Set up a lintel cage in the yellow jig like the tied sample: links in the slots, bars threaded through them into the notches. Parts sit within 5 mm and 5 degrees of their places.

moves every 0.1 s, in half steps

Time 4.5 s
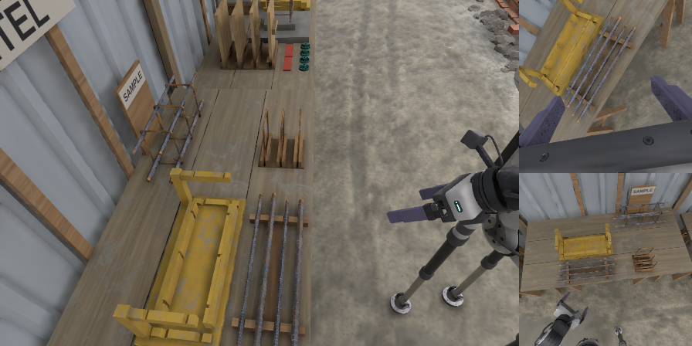C549 R557634343443574537575529559110e629638255

hold
B500499500
B499496500
B499491500
B498486500
B498481500
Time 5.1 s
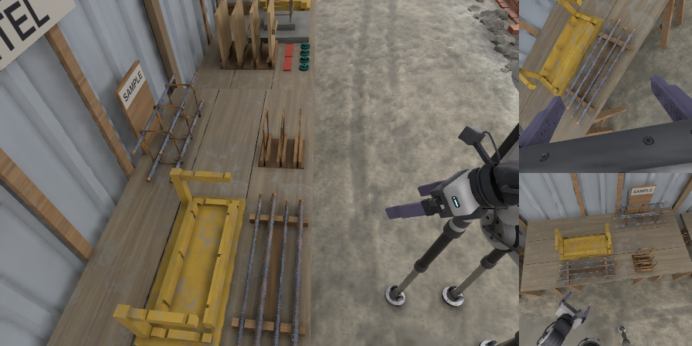C549 R557634346443574537575529559110e628638258

B497477500
B496473500
B495470500
B495467500
B495464500
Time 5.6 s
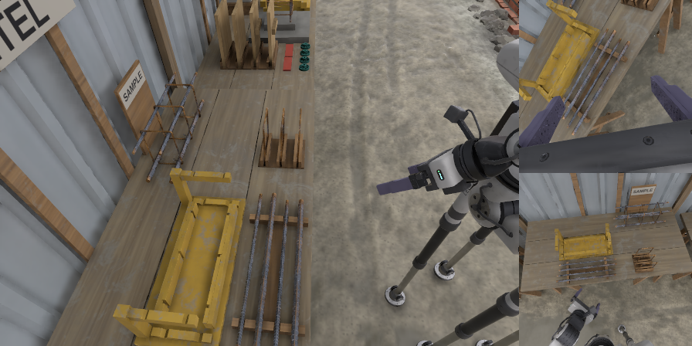C549 R556634361443574537575529559110e628638272

B495461501
B494458501
B494456500
B494455500
B494455500
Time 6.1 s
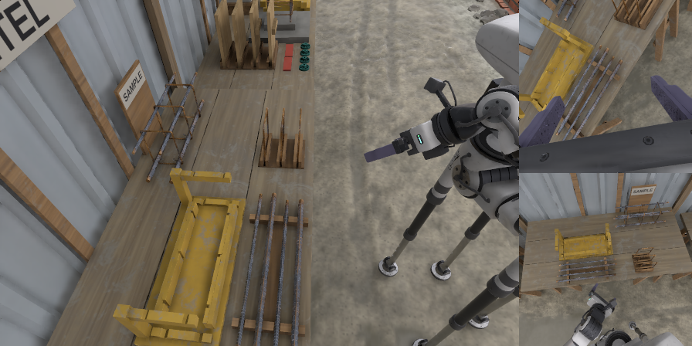C549 R554634383443574536575529559110e626638294

B493454500
B493454500
B494455500
B494456500
B494457500
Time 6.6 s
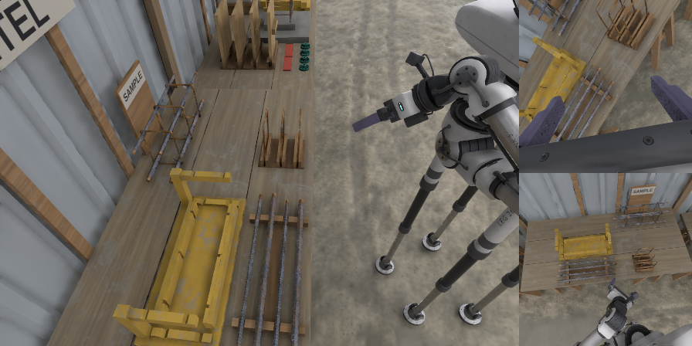C549 R553634406443574536575529559110e625638318

B494459501
B495462501
B495465500
B495468500
B496471500
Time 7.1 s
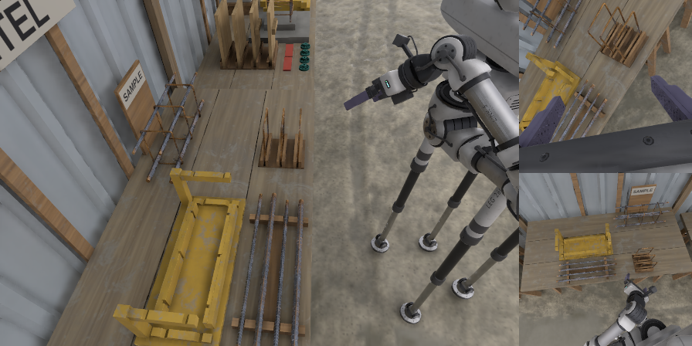C549 R552634426443574536575529559110e624638338

B497475500
B497479500
B498484500
B498488500
B499493500
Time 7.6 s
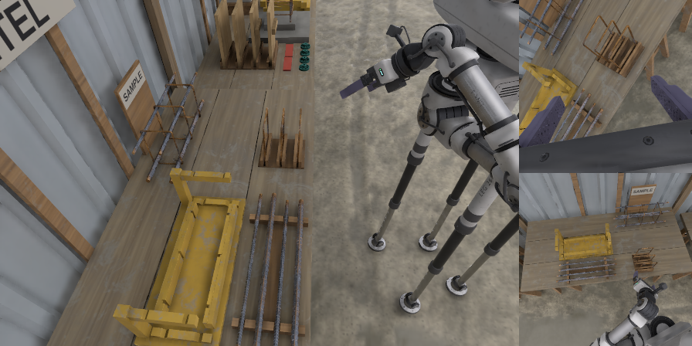C549 R551634436443574536575529559110e623638348

hold
hold
R498502500500500500460
R491510506499506502460
R481522515495514505460
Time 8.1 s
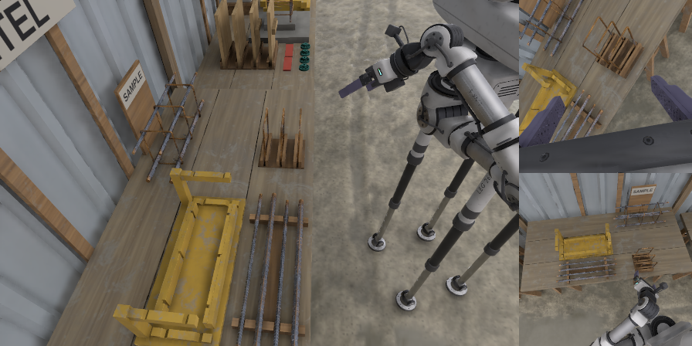C549 R550635437443573537576530558110e622638348

R466538527492524510500
R454552538489534515460
R445564545486542518460
R441568546486544518468
R442570547484544518500
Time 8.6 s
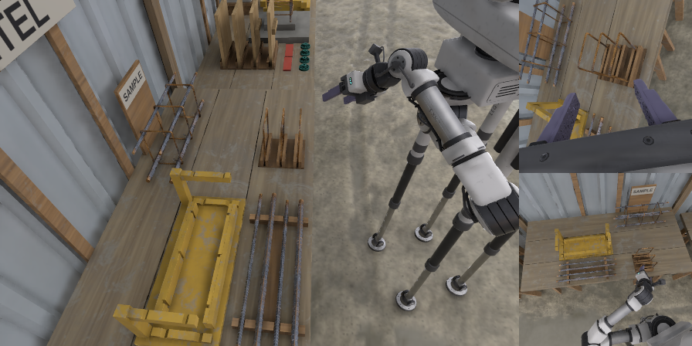C549 R539648447447571547585544529066e606648347

R442570547484544518500
R443568545486544518500
R448562540488540517500
R460548531491530513500
R474532521494518510500
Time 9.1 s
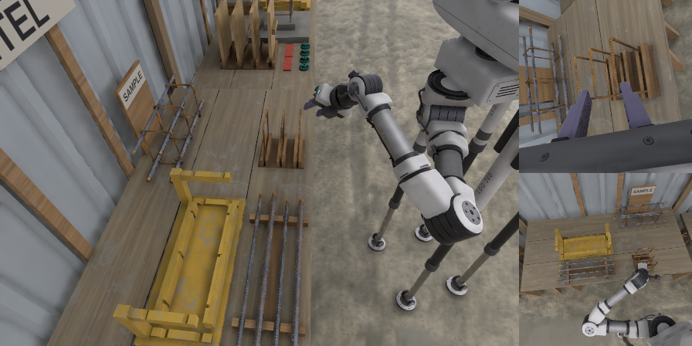C549 R526664458456569557581558493038e588660350

R486514510497508505500
hold
hold
R502500500
R500502500
